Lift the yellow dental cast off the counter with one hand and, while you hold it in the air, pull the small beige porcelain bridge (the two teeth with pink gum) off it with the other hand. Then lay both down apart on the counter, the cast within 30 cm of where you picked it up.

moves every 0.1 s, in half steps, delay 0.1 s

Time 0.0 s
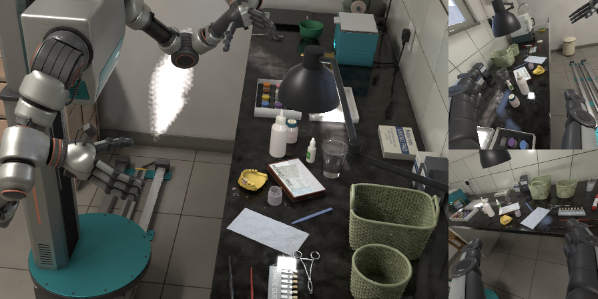C534 R455695519590536527522516404126t500425645i523574647m500574647r477574647e368741539 L526683667520529406407535491126t500576645i523426647m500426647r477426647e473733750

hold
Li500498499r500498499
Li500490495r500490495
Li500486493r500486493
Li500480489r500480489
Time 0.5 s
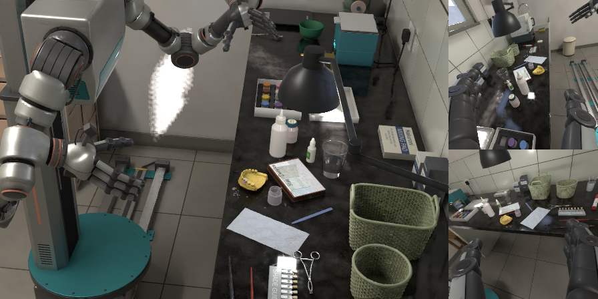C534 R455695519590536527522516404126t500425645i523574647m500574647r477574647e368741539 L526683667520529406407535491126t500576645i523424646m500426647r477424646e473733750

Li500484491r500484491
Li500487491r500487491
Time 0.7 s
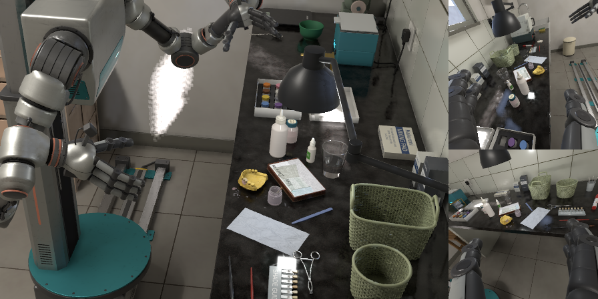C534 R455695519590536527522516404126t500425645i523574647m500574647r477574647e368741539 L526683667520529406407535491126t500576645i523413640m500426647r477413640e473733750

Li500491492r500491492
hold
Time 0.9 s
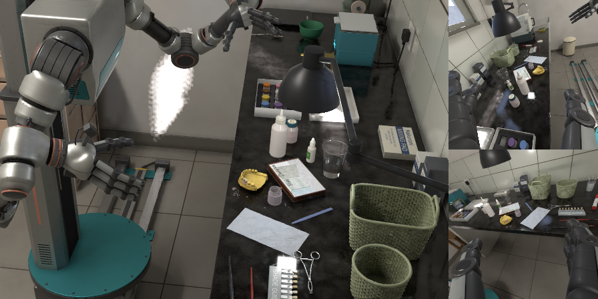C534 R455695519590536527522516404126t500425645i523574647m500574647r477574647e368741539 L526683667520529406407535491126t500576645i523403634m500426647r477403634e473733750

hold
Ri500503499r500503499
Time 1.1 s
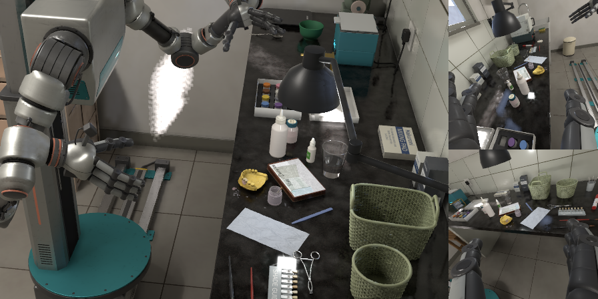C534 R455695519590536527522516404126t500425645i523574647m500574647r477574647e368741539 L526683667520529406407535491126t500576645i523400631m500426647r477400631e473733750

Ri500511495r500511495 Li500499500r500499500
Ri500517491r500517491
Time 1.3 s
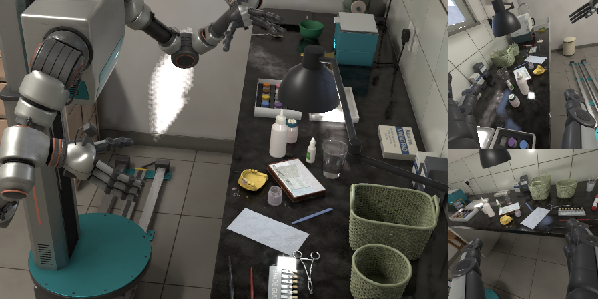C534 R455695519590536527522516404126t500425645i523574647m500574647r477574647e368741539 L526683667520529406407535491126t500576645i523398629m500426647r477398629e473733750

Ri500519489r500519489
Ri500514491r500514491
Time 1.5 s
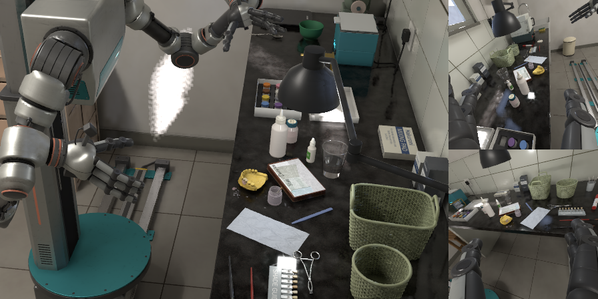C534 R455695519590536527522516404126t500425645i523582643m500574647r477582643e368741539 L526683667520529406407535491126t500576645i523397628m500426647r477397628e473733750

Ri500512491r500512491
Ri500509493r500509493
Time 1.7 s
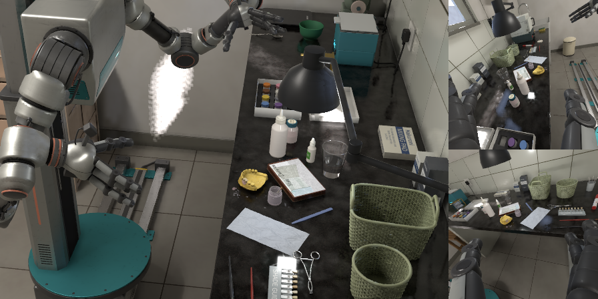C534 R455695519590536527522516404126t500425645i523593637m500574647r477593637e368741539 L526683667520529406407535491126t500576645i523397629m500426647r477397629e473733750

hold
Rt500501500i500504497r500504497 Lm500501500
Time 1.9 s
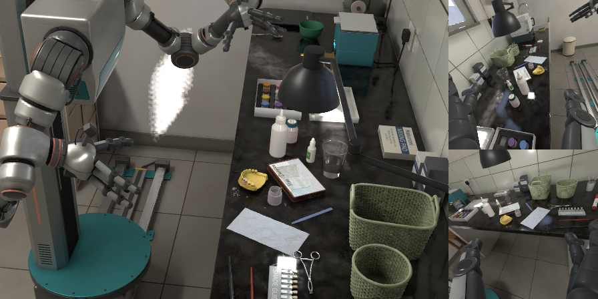C534 R455695519590536527522516404126t500424645i523599632m500574647r477599632e368741539 L526683667520529406407535491126t500576645i523397629m500426647r477397629e473733750

R504500502504500502500t500506500m500494500 L500502496500498509500t500494500m500506500
R508502506506502505500t500512500m500489500 L498508486498492523500t500488500m500512500
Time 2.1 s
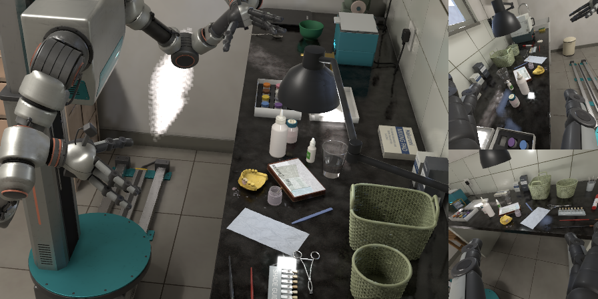C534 R455695519590536527522516404126t500424645i523602630m500574647r477602630e368741539 L526683667520529406407535491126t500576645i523397629m500426647r477397629e473733750

R518504513512504508500t500511500m500489500 L498516468495486544500m500512500
R527504522519506511500t500510499m500490499 L495524451492478567500t500490499m500511499
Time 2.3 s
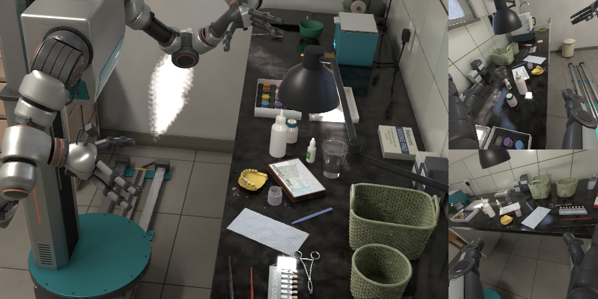C534 R456695520589537527521519404120t500430645i523603629m500568647r477603629e368740538 L526684666520530407404527488121t500570646i523397629m500432647r477397629e473733750

R533504524524508516500t500508499m500489499 L495530440493472579500t500492500m500511500e513506464
R534504527524508516500t500506500m500489500 L496530438493470581500t500493500m500511500e514510456
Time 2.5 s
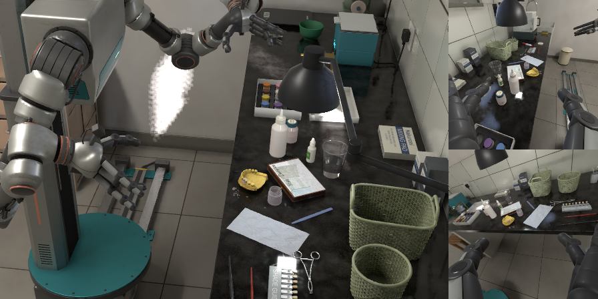C534 R459695522588538528518527405107t500436645i523603629m500561647r477603629e368740536 L525687661520532407402502480106t500564645i523397629m500440647r477397629e474733747

R534504527524508516500t500506500m500488500 L494530437493470581500t500494500m500505500e513510455
R534504527524510516500t500506500m500487500 L493532439493468581500t500494499m500505500e510510452
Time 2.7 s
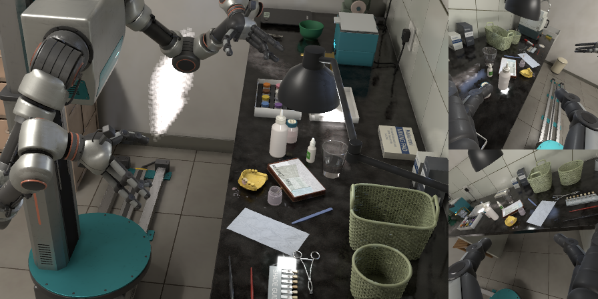C534 R463696525587541529513536408096t500440645i523603629m500554646r477603629e368738534 L525690654520536409409472469096t500560645i523397629m500446647r477397629e476734742

R535504528522510515500t500508500m500488500 L495530440493466581500t500493499e508512446
R534504527522510515500t500508500m500488500 L496530438493464579500t500501500m500507500e505512443
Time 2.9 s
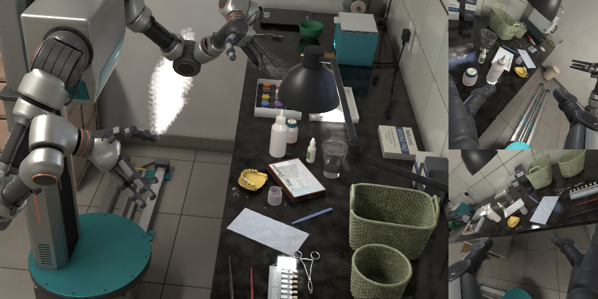C534 R467697528585544529507545411086t500443645i523603629m500547647r477603629e369736531 L524694647519540410426445461090t500557645i523397629m500449647r477397629e477735737

R534502525521510517500t500509500m500488500 L496532438493462576500t500490501i500503502m500522499r500503502e502512439
R534502527521510517500t500509500m500488500 L496532438493462576500t500498500i500500499m500501500r500500499e500514436
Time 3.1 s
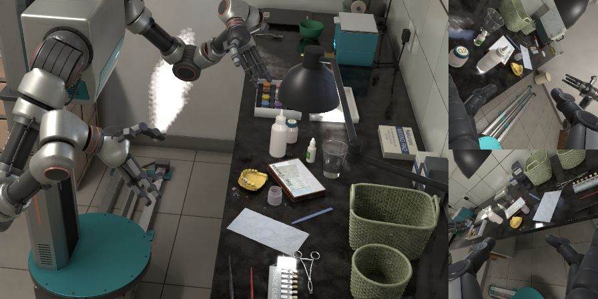C534 R471697532583546530501553415075t500447645i523603629m500541647r477603629e370734527 L523697640518543412452425454085t500554645i523397629m500451647r477397629e477737730

R534504527521510517500t500509500m500488500 L496532438494460577500t500495500i500499499m500502500r500499499e497514432
R534502527522512515500t500509500m500488500 L495532440494458577500t500500499m500489500e491512429
